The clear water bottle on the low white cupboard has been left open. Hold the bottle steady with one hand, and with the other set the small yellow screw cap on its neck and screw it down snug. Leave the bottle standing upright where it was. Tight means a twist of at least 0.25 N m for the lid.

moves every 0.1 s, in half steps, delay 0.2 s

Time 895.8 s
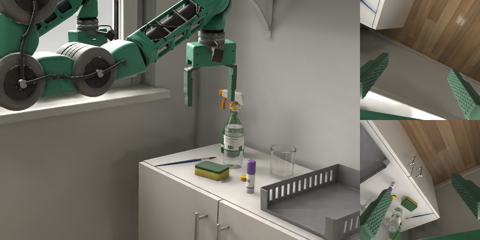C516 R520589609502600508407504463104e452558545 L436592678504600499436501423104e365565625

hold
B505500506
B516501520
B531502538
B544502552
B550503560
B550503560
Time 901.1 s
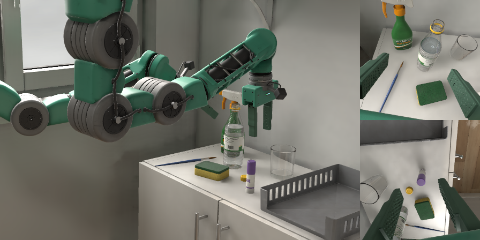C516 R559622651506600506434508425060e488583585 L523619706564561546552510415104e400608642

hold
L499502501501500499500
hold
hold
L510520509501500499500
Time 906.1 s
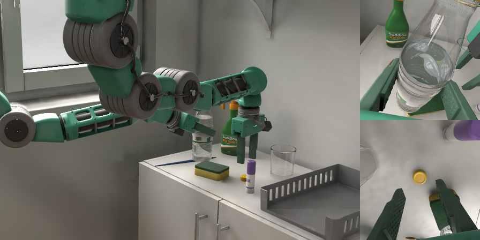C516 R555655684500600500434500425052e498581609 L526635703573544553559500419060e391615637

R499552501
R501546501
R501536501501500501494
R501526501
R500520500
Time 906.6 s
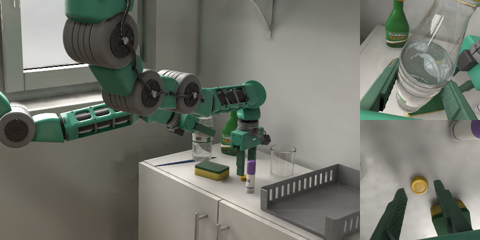C516 R554666684500600499434500425046e499583610 L526635703573544553559500419060e391615637

R500510500
hold
hold
R501500501500500500475
hold
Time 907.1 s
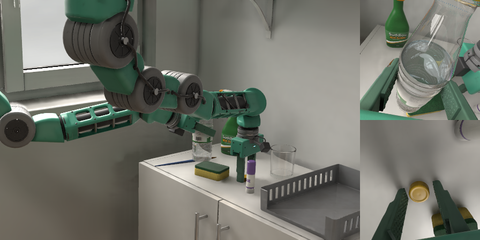C516 R554671684500600500434500425042e499583611 L526635703573544553559500419060e391615637

hold
hold
hold
hold
hold
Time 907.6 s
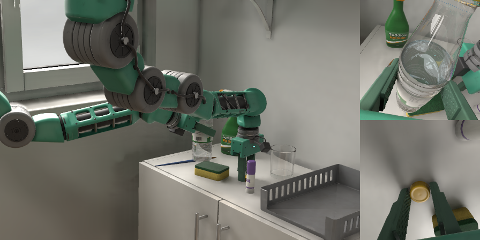C516 R554671684500600500434500425031e500583611 L526635703573544553559500419060e391615637

hold
hold
hold
R499468501
R496434502500498500500
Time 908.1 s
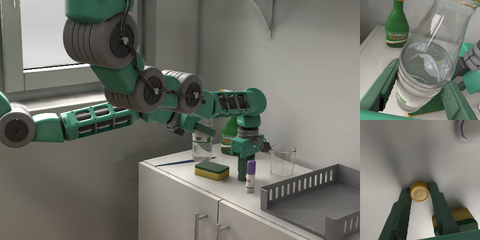C516 R554671684499600500434500425030e500583611 L526635703573544553559500419060e391615637

R492406506500496500500
R482400508499494499500
R471392514499490499500e483468498 Le500498500
R464398516499488501500
R464394519499488501500
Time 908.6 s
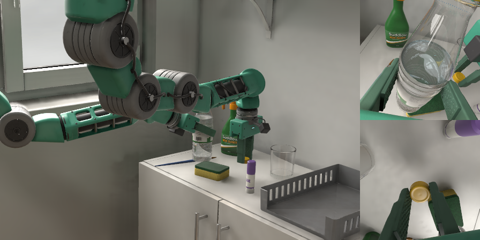C516 R552653685501600501436501423030e496582608 L526635703573544553559500419060e391615637

R463398518499488501500
R463396518499488501500
R463398518499488501500
R463394518500488500500e489460515
R461398519500488500500e491462516
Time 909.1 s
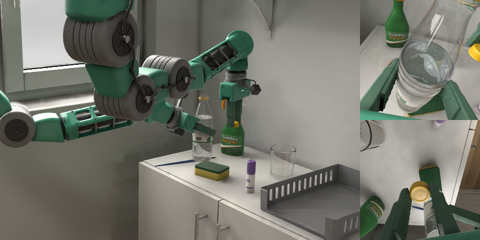C516 R543626689500600500445500417030e492572610 L526635703573544553559500419060e391614637

R454414521499490501500
R449432524499492501500
R445460526
R450482522
R470496513
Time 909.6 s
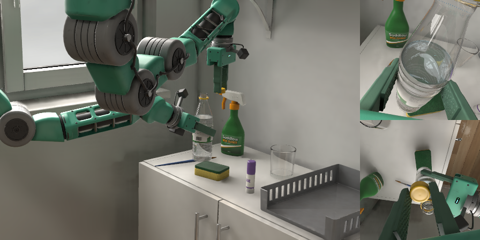C516 R531603694500600500453500412030e489562613 L526635703573544553559500419060e391614637

hold
hold
hold
R493506505
R488512508
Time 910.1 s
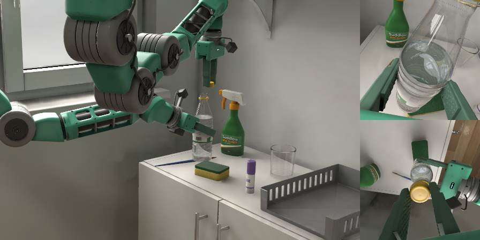C516 R525600697500600500453500412030e486561615 L526635703573544553559500419060e391614637

R485518508
R485520508
R489520506
R494516503
R500514500
